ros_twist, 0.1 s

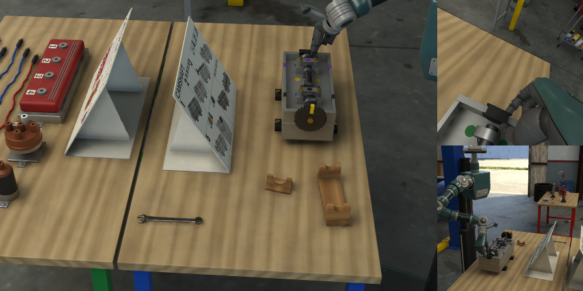R 479 -330 132, 22 15 -96, 33 -94 -8, 6, tips 15 32 124, 15 61 125, 6 45 63, -10 43 55, -22 42 51. Base. Camera -17 1504 1308, 32 -70 -64, -91 -41 0

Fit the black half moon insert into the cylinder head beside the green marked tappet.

twist: {linear: {x: 0.000, y: 0.000, z: -0.020}, angular: {x: 0.00, y: 0.00, z: 0.00}}
gripper: {position: 0.000}
thumb: {thumb_x: 0.000, thumb_y: 0.000, thumb_z: 0.000}
index: {index_x: 0.000, index_y: 0.000, index_z: 0.000}
middle: {middle_x: 0.000, middle_y: 0.000, middle_z: 0.000}
ring: {ring_x: 0.000, ring_y: 0.000, ring_z: 0.000}
little: {little_x: 0.000, little_y: 0.000, little_z: 0.000}
cmd_vel: {linear: {x: 0.000, y: 0.000}, angular: {z: 0.00}}
